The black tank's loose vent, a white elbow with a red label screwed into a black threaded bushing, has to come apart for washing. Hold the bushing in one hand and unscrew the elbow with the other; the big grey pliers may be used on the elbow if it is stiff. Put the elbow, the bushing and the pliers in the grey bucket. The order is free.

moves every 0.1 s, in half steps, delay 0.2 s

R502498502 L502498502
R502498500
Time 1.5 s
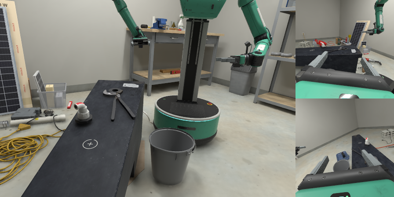C519 R489525607508516402401510493110e437438666 L609536542401509508509509599110e711506613

R503502493500498500500
R505508481498494500500
R507514467498492500500 L500500500
R507518452498490500500
R506520436498486502500
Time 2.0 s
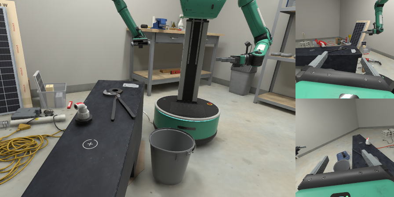C519 R490526605510516402401510491110e437438666 L609536543401509508509509599110e711505613

R506524422499484504500
R502526409499484506500
R496526395501484508500
R488524382504484510500
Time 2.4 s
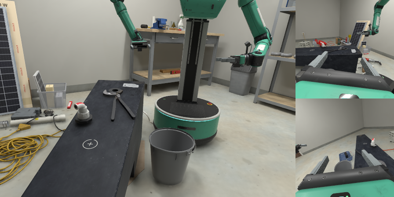C519 R491531592519514403402508482110e438443666 L609536542401509508509509599110e711506613

R480520370504486514500e510544486
R470516361507490517500e511548482
R462512360511494519500e512550476
R453506358513498518500e515552467
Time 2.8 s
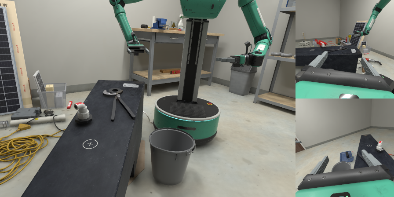C519 R488536567529517406404502471110e439452663 L609536542401509508509509599110e711506613

R445502359517504520500e518556461
R436492360519508519500e519554453
R428480364519512517500
R419468369521518515500
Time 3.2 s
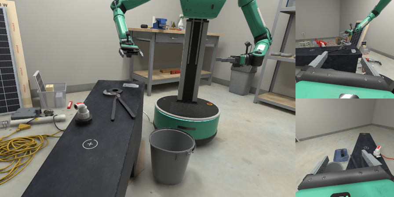C519 R478538537527529408405492469110e443463656 L609536542401509508509509599110e711505613

R414460380522522513500e525550437
R413454394524524508500e528546435
R414448406523526504500e527538429
R423448421523528503500e527530427
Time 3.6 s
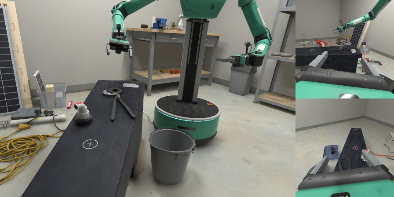C519 R462533509514545412403486478110e446473643 L609536542401509508509509599110e711506613

R431450436522528499500e527526427
R441450448522526497500e525518427
R453452461521524495500e523512430
R463454469519522493500e524506433
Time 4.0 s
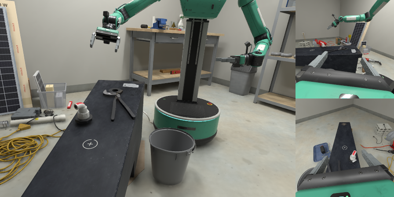C519 R445523491497559419401488495110e451479628 L609536542401509508509509599110e711505613

R472458478519518491500e523502440
R479464485517516491500e520498446
R486470488513514492500e515498455
R491474491511510492500e512496462
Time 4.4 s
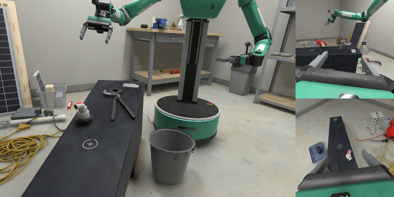C519 R436514484489570430401493509110e456480615 L609536542401509508509509599110e711505613

R495480497509508494500e511498470
R496486499506506497500
R500492500
hold
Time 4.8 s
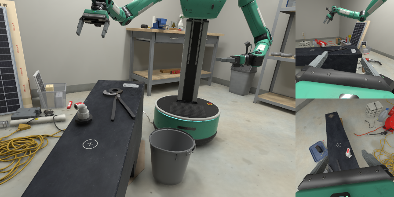C519 R434509482488577437401498516110e458479608 L609536542401509508509509599110e711506613

hold
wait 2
R502496502
R503494504
hold
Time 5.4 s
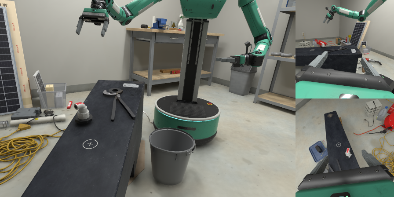C519 R433508482488578438402498517110e458479607 L609536542401509508509509599110e711506613

hold
R502498502
hold
R502500502 L502500502
R502504502e503508495 L502506502e498508498
R500514502e503518495 L500514502e498518498
R500524502e503526495 L500524502e500528498
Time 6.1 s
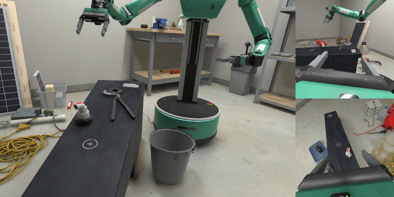C519 R434508482488578438402498517110e458479607 L609536542401509508509509599110e711506613

R500530502e501534496 L500532502e500534498
R502538502e501540496 L502540502e498540498
R502546502e503544495 L502548502e495544497
R502548502e503544495 L500550500e493546497
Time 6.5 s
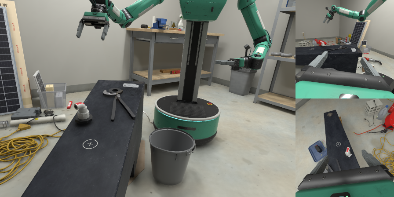C519 R434513482488578438402499517110e459484607 L609542543401509508509509599110e711511614

R500546502e501542496 L500546500e495546497
R500540502e501542496 L500542502e498544498
R500538502e501542496 L500540502e500542498
R502536502e501540496 L500538502e500542498
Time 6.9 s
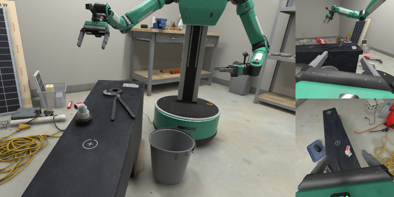C519 R434523482488578438402498517110e459494607 L609552542401509508509509599110e710520613

R502538502e501540496 L502538500e500542498
R502536500e501540496 L502538502e500542498
R500540500e501542496 L500542502e500542498
R500538502e501542496 L500540502e500544498
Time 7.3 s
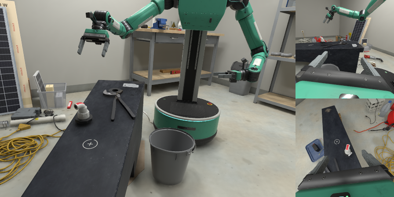C519 R434532482488578438402498517110e459502607 L609561542401509508509509599110e710529614

R502540502e502544498 L500542500e498544498
R502538502e501542496 L500540500e498544498
R500542502e501542496 L500542502e498544498
R500540502e501542496 L502540502e500542498
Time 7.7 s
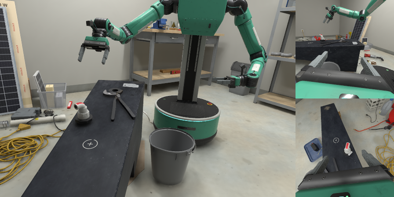C519 R434541482488578438402498517110e459511607 L609570543401509508509509599110e710538613

R500540502e502542498 L502542502e500542498
R502536502e501542496 L502538500e500542498
R502538502e501542496 L500540500e500544498
R500538502e501542496 L500540502e500544498
